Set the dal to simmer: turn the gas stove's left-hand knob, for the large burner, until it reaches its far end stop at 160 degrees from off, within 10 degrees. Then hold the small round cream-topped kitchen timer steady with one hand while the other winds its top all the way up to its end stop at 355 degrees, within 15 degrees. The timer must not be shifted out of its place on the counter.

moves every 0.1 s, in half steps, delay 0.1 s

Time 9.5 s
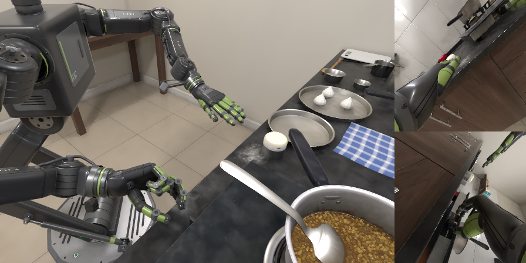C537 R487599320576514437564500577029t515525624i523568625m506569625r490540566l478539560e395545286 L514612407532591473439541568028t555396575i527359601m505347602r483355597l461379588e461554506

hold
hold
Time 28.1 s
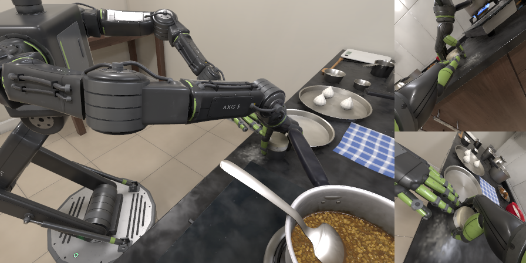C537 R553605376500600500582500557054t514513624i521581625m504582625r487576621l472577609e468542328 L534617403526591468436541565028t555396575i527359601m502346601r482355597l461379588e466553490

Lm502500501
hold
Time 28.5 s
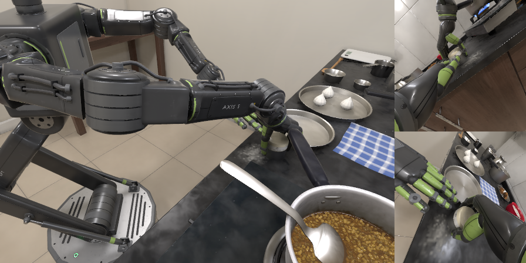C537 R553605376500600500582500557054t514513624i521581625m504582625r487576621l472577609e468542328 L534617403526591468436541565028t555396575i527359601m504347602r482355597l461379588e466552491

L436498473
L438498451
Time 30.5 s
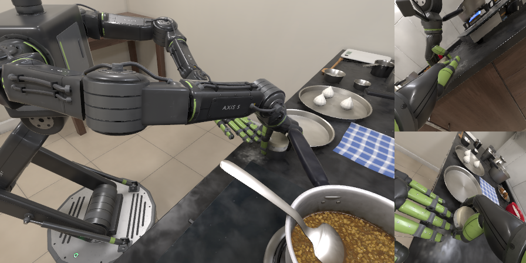C537 R553605376501600500582499557054t515513624i520581625m504582625r488576622l472577609e468542328 L525617391526591468436541565027t555396575i527359600m504350607r482355597l461379587e466559488

L517498532m500500499
L519498536m499495493
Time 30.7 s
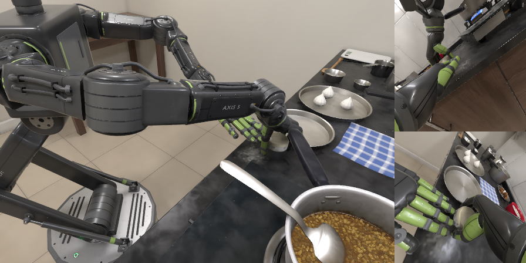C537 R553605376501600500582499557054t515513624i520581625m504582625r488576622l472577609e468542328 L528617395526591468436541565025t555396575i527359600m505353609r482355597l461379587e466558489

L525498532
L530498521m500494493
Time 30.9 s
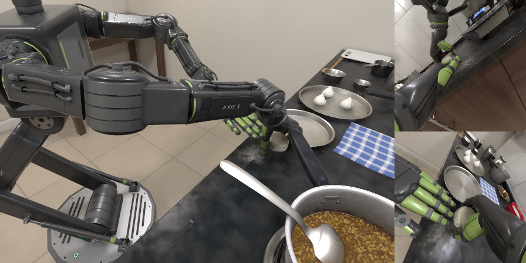C537 R553605376501600500582499557054t515513624i520581625m504582625r488576622l472577609e468542328 L531617398526591468436541565027t555396575i527359600m504350606r482355597l461379587e466556490

L531498515
L518498520
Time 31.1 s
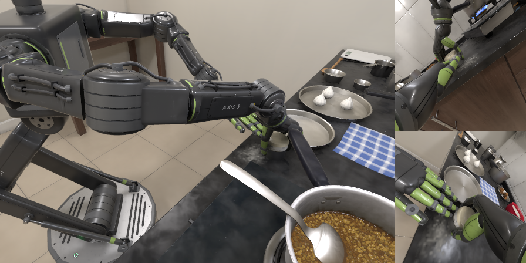C537 R553605376501600500582499557054t515513624i520581625m504582625r488576622l472577609e468542328 L534617399526591468436541565027t555396575i527359600m504350606r482355597l461379587e467554488

L504498528m500500499
L498498524m500496495
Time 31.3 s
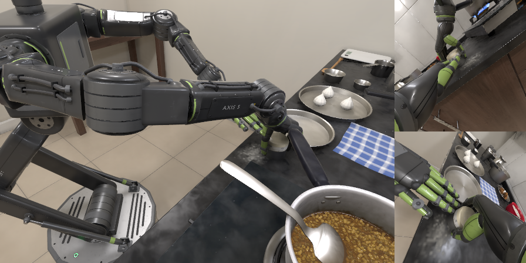C537 R553605376501600500582499557054t515513624i520581625m504582625r488576622l472577609e468542328 L535617402526591468436541565027t555396575i527359600m504350606r482355597l461379587e466553490

Lm500496495
Lm500496496
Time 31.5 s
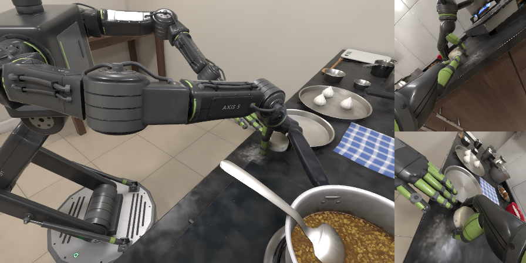C537 R553605376501600500582500557054t515513624i520581625m504582625r488576622l472577609e468542328 L535617403526591468436541565027t555396575i527359600m504349605r482355597l461379587e466553491

Lm500497496
L492498499
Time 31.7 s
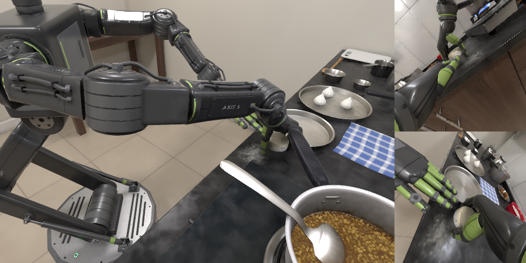C537 R553605376501600500582499557054t515513624i520581625m504582625r488576622l472577609e468542328 L535617403526591468436541565028t555396575i527359600m504347602r482355597l461378587e466553491

L465494489
L438490475m500501500e494520520
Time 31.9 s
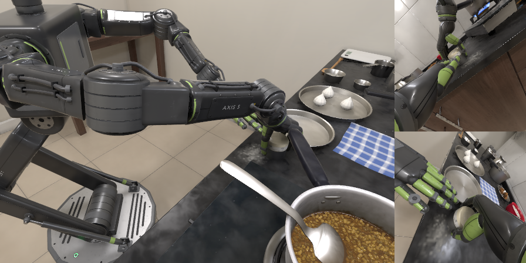C537 R553605376501600500582499557054t515513624i520581625m504582625r488576622l472577609e468542328 L531616402526591468436541565029t555396575i527359600m504346601r482355597l461378587e466555493

L440492453m500501501
L461496439
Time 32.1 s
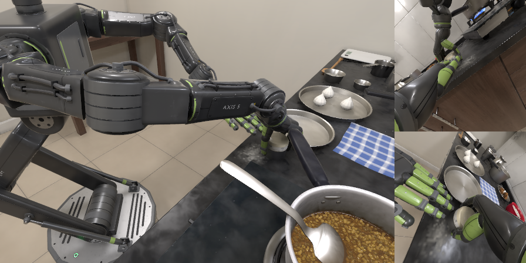C537 R553605376501600500582500557054t515513624i520581625m504582625r488576622l472577609e468542328 L525615397526591468436541565028t555396575i527359600m504347602r482355597l461378587e465557493

L494500453
L523498484
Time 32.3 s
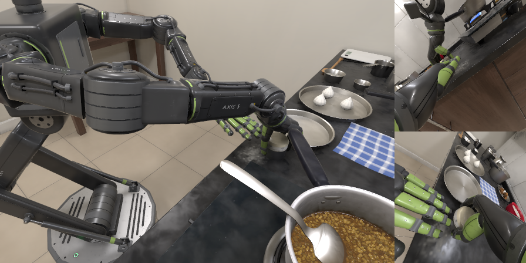C537 R553605376501600500582499557054t515513624i520581625m504582625r488576622l472577609e468542328 L524615391526591468436541565028t555396575i527359600m504347602r482355597l461378587e466558489

L525498514
L517498532
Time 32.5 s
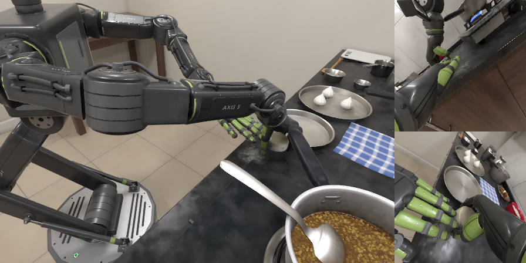C537 R553605376501600500582499557054t515513624i520581625m504582625r488576622l472577609e468542328 L527615393526591468437541566029t555396575i527359600m506346601r482355597l461378587e466557488

R494516501 L519498538
L527500532
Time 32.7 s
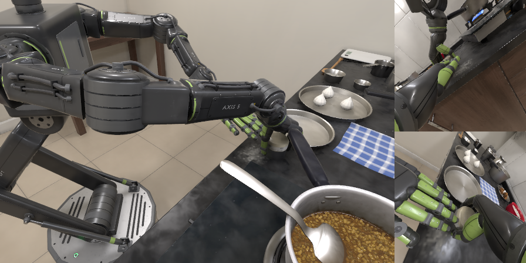C537 R553605376501600500582499557054t515513624i520581625m504582625r488576622l472577609e468542328 L528615396526591468437541566029t555396575i527359600m506346601r482355597l461378587e466556490

L532500521m497501501
L533500515
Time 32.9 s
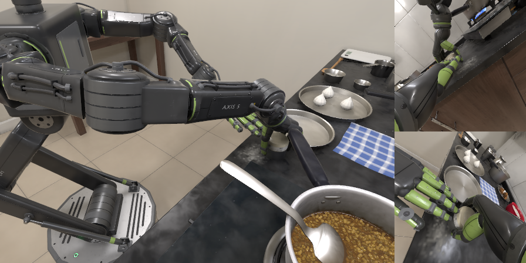C537 R553605376501600500582499557054t515513624i520581625m504582625r488576622l472577609e468542328 L533615399526591467437542565028t555396575i527359600m504347602r482355597l461378587e466554490

L520500520
L502498528
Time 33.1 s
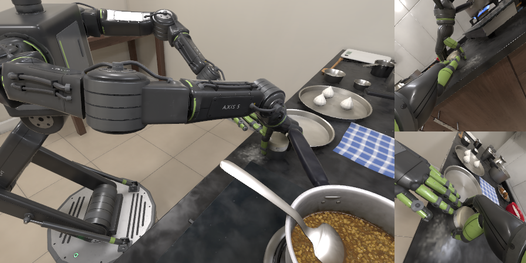C537 R553605376501600500582499557054t515513624i520581625m504582625r488576622l472577609e468542328 L535616401526591468436541565028t555396575i527359600m503347602r482355597l461378587e467552489

L496496524m501500500
hold
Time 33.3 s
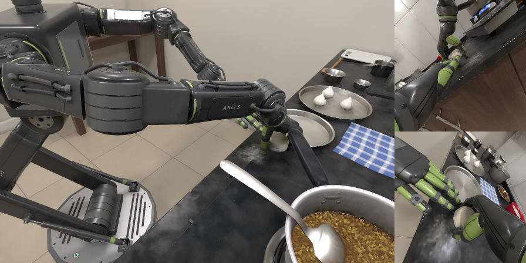C537 R553605376501600500582499557054t515513624i520581625m504582625r488576622l472577609e468542328 L535615403526591468436541565028t555396575i527359600m504347602r482355597l461378587e466552491

hold
hold
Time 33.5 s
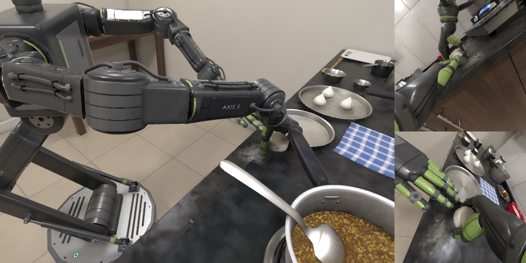C537 R553605376501600500582499557054t515513624i520581625m504582625r488576622l472577609e468542328 L535615403526591468436541565028t555396575i527359600m504347602r482355597l461378587e466552491

L467502487
L440504469
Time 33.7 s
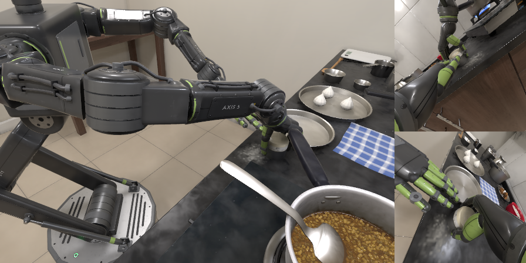C537 R553605376501600500582499557054t515513624i520581625m504582625r488576622l472577609e468542328 L532616402526591468436541565028t555396575i527359600m504347602r482355597l461378587e466554492

L442502449
L461498439e504518470
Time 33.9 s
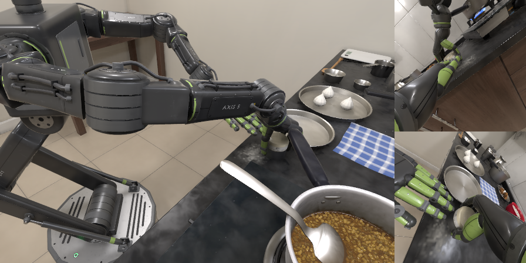C537 R553605376501600500582499557054t515513624i520581625m504582625r488576622l472577609e468542328 L525616396526591468436541565028t555396575i527359600m504347602r482355597l461378587e465559492

L494500453e507500462
L521498484
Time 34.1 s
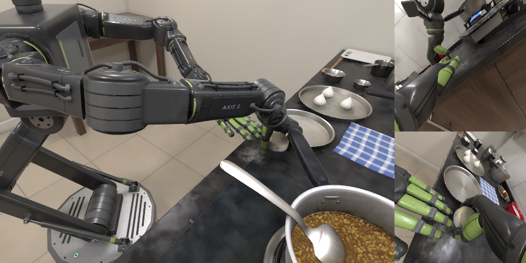C537 R553605376501600500582499557054t515513624i520581625m504582625r488576622l472577609e468543328 L524616390526591468436541565028t555396575i527359600m504347602r482355597l461378587e466559488

L527498514
L517498532
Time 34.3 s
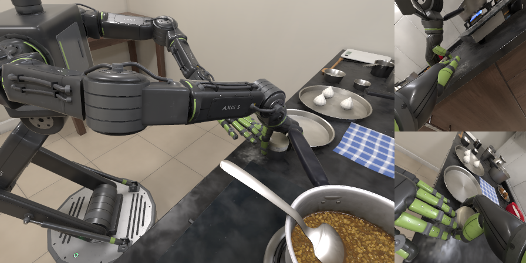C537 R553605376501600500582499557054t515513624i520581625m504582625r488576622l472577609e468542328 L527616392526591468437541566028t555396575i527359600m509348603r483355598l461378587e466558487

L523498536m497499499
L529498535m496498499
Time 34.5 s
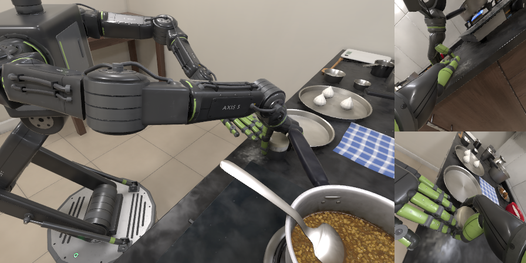C537 R553605376501600500582499557054t515513624i520581625m504582625r488576622l472577609e468543328 L528616394526591467438542566028t555396575i527359600m512348603r483355598l461378587e466557489

L538500527m494498498
R492516503500498502500 L541500519m491497497
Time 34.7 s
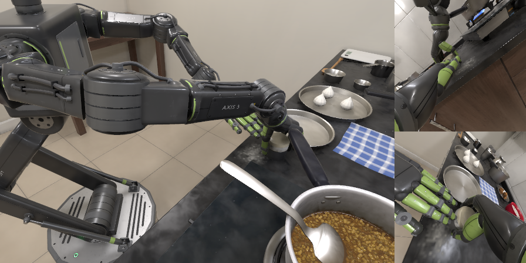C537 R553605376501600500582499557054t514513624i520581625m504583625r487577622l472577609e468543328 L534616399527590467438543565027t555396575i527359600m509349605r483355598l461378587e466556489

L523500518m492498497
L502500524m494497496l499498497
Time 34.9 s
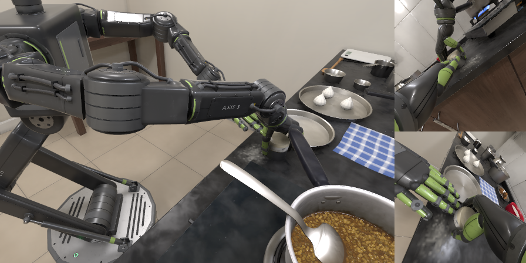C537 R553605376501600500582499557054t514513624i520581625m504583625r488577622l472577609e468543328 L536616400526591467437542565028t555396575i527359600m504347602r483355598l461378587e467554488

L496498524m498499499
Lm501500500
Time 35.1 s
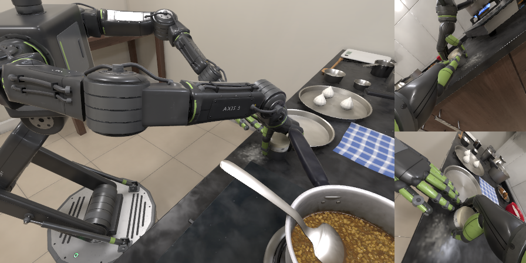C537 R553605376501600500582499557054t514513624i520581625m504583625r488577622l472577609e468543328 L535616402526591468437541565029t555396575i527359600m501346601r483355598l460378587e466553490

R492516503
Ll500498498
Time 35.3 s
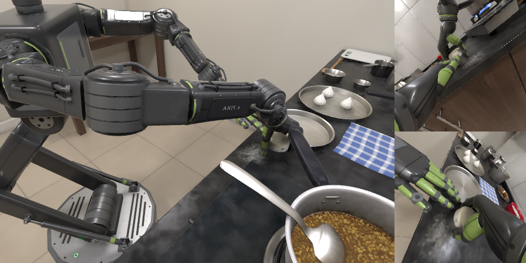C537 R553605376501600500582499558054t514513624i520581625m504583625r488577622l472577609e468543328 L535616402526591468436541565028t555396575i527359600m503347602r483355598l460378587e466552490

Lm501500500
Ll500498497
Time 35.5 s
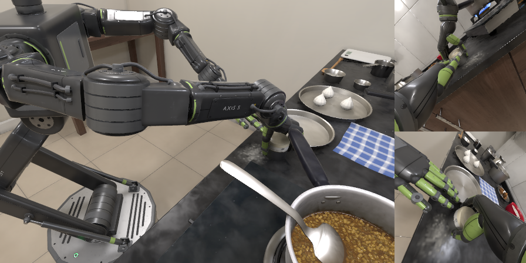C537 R553605376501600500582499558054t514513624i520581625m504583625r488577622l472577609e468543328 L535616402526591468436541565028t555396575i527359600m504347602r483355598l460377586e466552490

R492510503t502517498i500491499m501494499r500498500 L491496509
R492500503t501500500i500500501m500499500r500499500 L480492520l500499498
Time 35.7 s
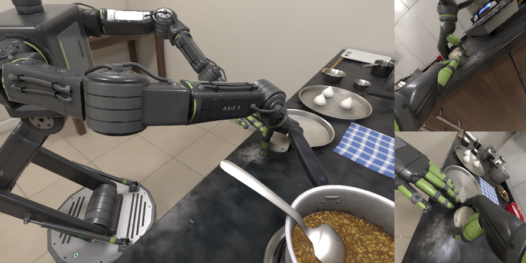C537 R553605376501600500582499558055t514512624i520581625m504583625r487577622l472577609e468542328 L534616403526591468436541565029t555396575i527359600m504347602r483355598l460378587e466552491

R492496505t500498500i500502500m500502500r500502500l500502500 L471490532l500498498
Rt500496500i499504500m500504500r500505500l500505500 L463486539
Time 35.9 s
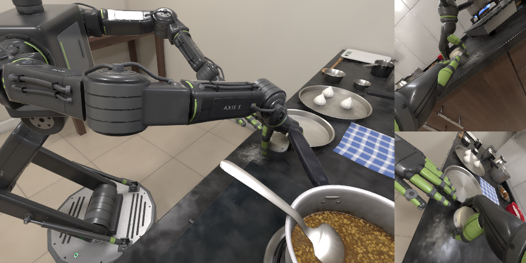C537 R553605376500600500582500558058t514510624i520582626m504584625r487577622l472577609e468542327 L532615406526591468436541565029t555396575i527359600m504347602r483355598l461378586e465553496

Rt500489500i500510500m500510500r500513500l500512500 L458484541
Rm500510500r500513500l501512500 L458486541l499499498
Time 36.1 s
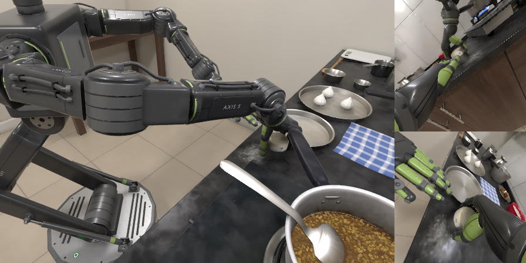C537 R552605376500600500582500558071t514504624i520589626m504590625r487586622l472586609e468542327 L527613412526591468436541565029t555396575i527359600m504347602r483355598l460376584e462553503

R498478500t501495500i501504500m500503500e498488502 L458488541
R498448502e498470504 L458486543
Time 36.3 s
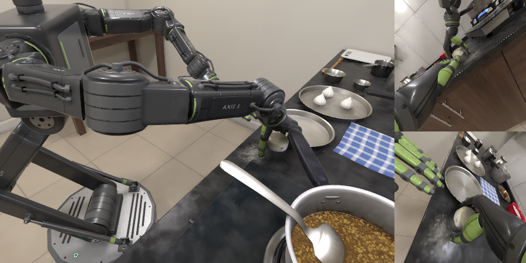C537 R552602376500600500582500558076t515501624i520591626m504593625r487591622l473591609e468541327 L522612416526591468436541565029t555396575i527359600m504347602r483355598l460378586e460553509

R496426506t500491500i501509500m500508500r500510500l499510496 L461486539l500499499
R491422507t500491500r500510500 L467488533
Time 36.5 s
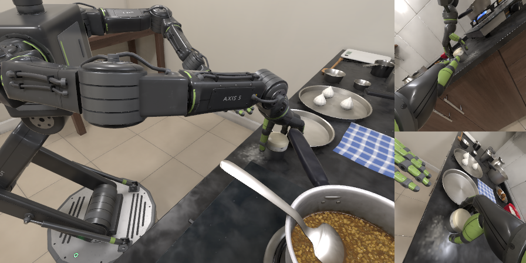C537 R552596377500600500582500558079t515499625i521594626m504593626r487594622l473593608e467537327 L519611419526591468436541565029t555396575i527359600m504347602r483355598l460378586e457553515

R489428507 L476492524
R489436509 Ll500499498
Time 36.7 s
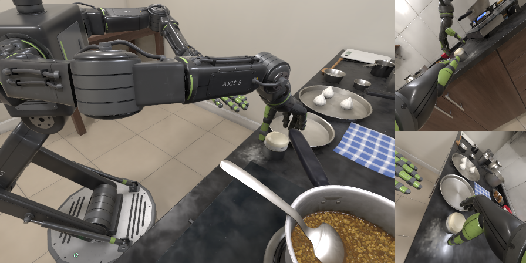C537 R551588377500600500582500558093t515493624i521601626m504601625r487601622l472600605e466534327 L516610422526591468436541565029t555396575i527359600m504347602r483355598l460377585e455553518

R487446511
R485458511
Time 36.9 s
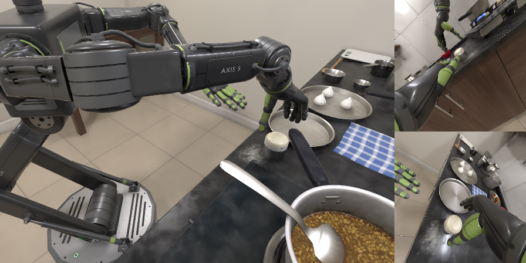C537 R549581379500600500582500558094t515492624i521601626m504601625r487601622l472600605e465531326 L516610422526591468436541565029t555396575i527359600m504347602r483355598l460378586e455552518

R487472509 Ll500499499
hold
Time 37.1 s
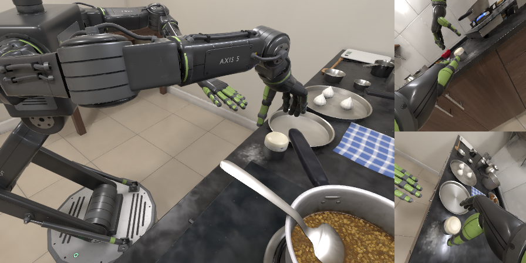C537 R548579379500600500582500558094t515492624i521601626m504601625r487601622l472600605e465529326 L516610422526591468436541565029t555396575i527359600m504347602r483355598l460378586e455552518

Ll499498498
R498498502 Ll499498498
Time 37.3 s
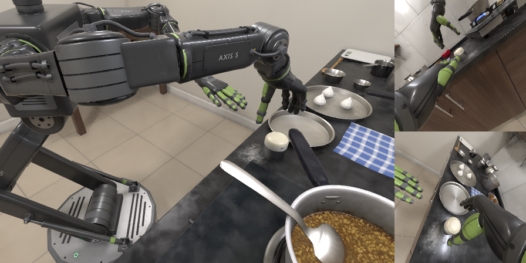C537 R548579379500600500582500558094t515492624i521601626m504601625r487601622l472600605e465529326 L516610422526591468436541565029t555396575i527359600m504347602r483355598l460377585e455552518

hold
hold
Ll500501500
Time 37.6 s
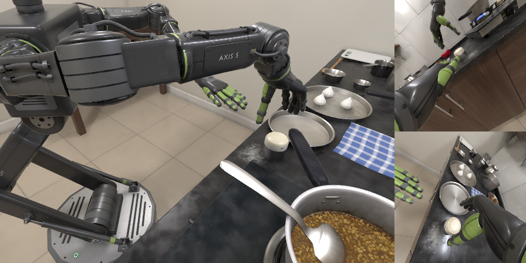C537 R548579380500600500582500558094t515492624i521601626m504601625r487601622l472600605e465529326 L516610422526591468436541565029t555396575i527359600m504347602r483355598l460376584e455552518

Ll500501501
hold
